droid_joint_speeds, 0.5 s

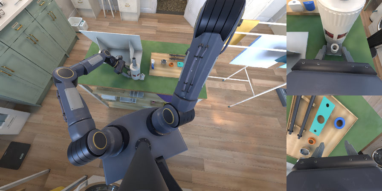R joints 0 30 -55 94 14 52 22, 372 -505 120, 0 1 -100, -98 -22 0, 68. L joints 6 81 37 56 -16 69 -102, 524 -71 18, -39 -59 -70, -83 55 0, 51. Torso joints 529. Base. Camera 27 -21 698, 36 -13 -92, -34 -94 0

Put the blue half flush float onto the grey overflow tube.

[0.49, 0.15, 0.23, -0.18, 0.12, -0.07, -0.54, 0.38, 0.00, 0.00, 0.00, 0.00, 0.00, 0.00, 0.00, 0.62, 0.000, 0.000, 0.000, 0.000]
